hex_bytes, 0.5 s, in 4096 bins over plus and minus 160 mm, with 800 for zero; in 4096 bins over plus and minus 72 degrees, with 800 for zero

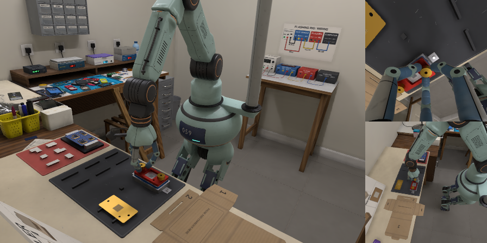R -107 466 675, 0 100 0, 25 0 97, 23, tips 0 -19 146, 17 9 146, -17 9 147. Base. Camera 514, 2 41 91, 100 -6 0

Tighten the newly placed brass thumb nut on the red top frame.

8008008008008007F9BF38007B980283B8238027C182E802800800800
